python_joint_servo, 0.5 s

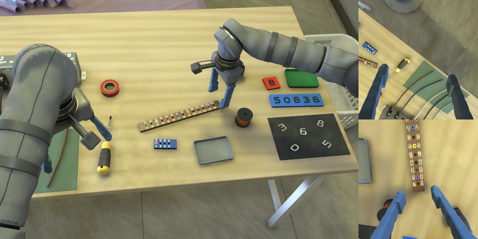R joints 72 20 -76 61 -142 107 101, 652 -149 60, -1 0 -100, 100 -10 -1, 56. L joints 94 50 -82 90 137 -126 88, 568 320 273, 0 0 -100, -7 100 0, 124. Camera 175 340 942, 44 -31 -84, -52 -86 5
right.servo_j([1.250, 0.347, -1.331, 1.067, -2.484, 1.868, 1.764])
right.gripper.move(0.056)
left.servo_j([1.639, 0.879, -1.431, 1.562, 2.389, -2.200, 1.533])
left.gripper.move(0.124)

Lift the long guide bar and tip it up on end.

right.servo_j([1.245, 0.336, -1.349, 1.042, -2.468, 1.829, 1.847])
